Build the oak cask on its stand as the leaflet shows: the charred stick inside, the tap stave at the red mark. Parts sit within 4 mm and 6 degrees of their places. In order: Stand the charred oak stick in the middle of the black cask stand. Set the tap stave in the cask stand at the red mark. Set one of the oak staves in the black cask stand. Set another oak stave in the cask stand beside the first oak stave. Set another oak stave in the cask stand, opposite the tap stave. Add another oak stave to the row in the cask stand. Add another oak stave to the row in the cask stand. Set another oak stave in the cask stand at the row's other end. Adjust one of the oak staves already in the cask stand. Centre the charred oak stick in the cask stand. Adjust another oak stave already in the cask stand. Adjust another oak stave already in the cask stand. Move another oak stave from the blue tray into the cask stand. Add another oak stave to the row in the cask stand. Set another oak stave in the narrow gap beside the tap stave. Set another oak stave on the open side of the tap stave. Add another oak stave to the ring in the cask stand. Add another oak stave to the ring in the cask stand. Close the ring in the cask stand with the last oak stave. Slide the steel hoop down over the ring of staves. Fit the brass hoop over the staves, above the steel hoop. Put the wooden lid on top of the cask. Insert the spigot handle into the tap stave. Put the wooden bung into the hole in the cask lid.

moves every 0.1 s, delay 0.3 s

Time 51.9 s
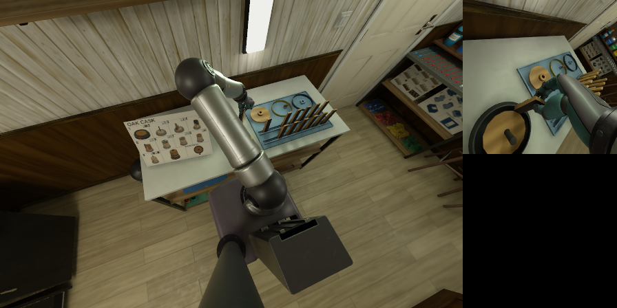C564 R520680410491599491563513576007t514536625i524558625m506558625r490542557l478541552e481565333

R492508487507500495500
R494507490505500496500
R498506494
R500504497
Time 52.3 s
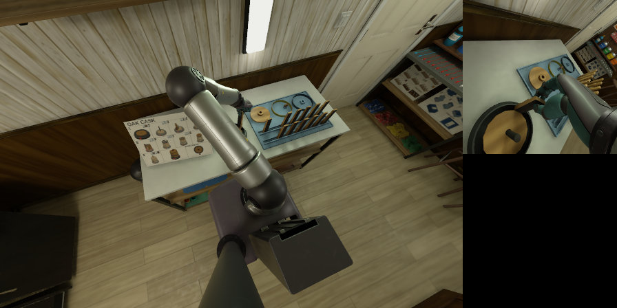C564 R518682407497600498564503577007t514536625i524558625m506558625r490542557l478541552e475568330

hold
hold
hold
Rt501503499i500498499m500498499
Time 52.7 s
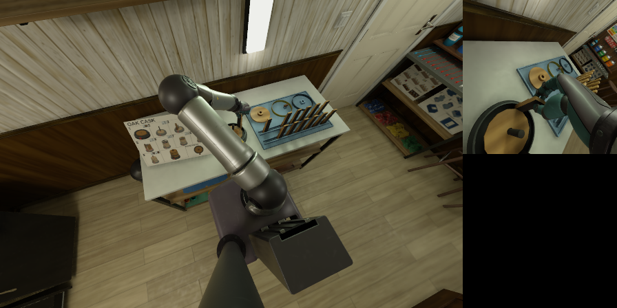C564 R517684406500600501564499577007t514536625i524558625m506558625r490542557l478541552e470571327

Rt501500500i500500501m500500501
Rt500498500i500502500m500502500
Rt500496500i500505500m500505500
Rt500492499i500508499m500508499r500500502l500500501
Rt500493500i500506500m500506500l501498503
Rt501495500r500498506l500499503
Rt501499500l501497504
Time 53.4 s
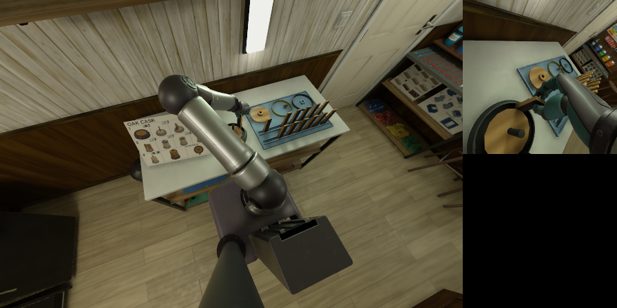C564 R516684406500600501564499577011t514534625i524560625m506560625r490542557l478541552e470571327

Rr500500504
Rr500500502l501499503
Rr500500502
hold
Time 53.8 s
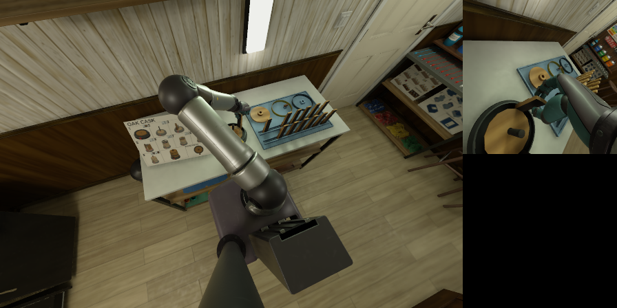C564 R516684406500600501564499577023t515528624i524566625m506566625r490540562l478540556e470571327

Rr500500502l500500501
hold
R501498499
R501492499
R501483499
R501471499
R503462499500499500500
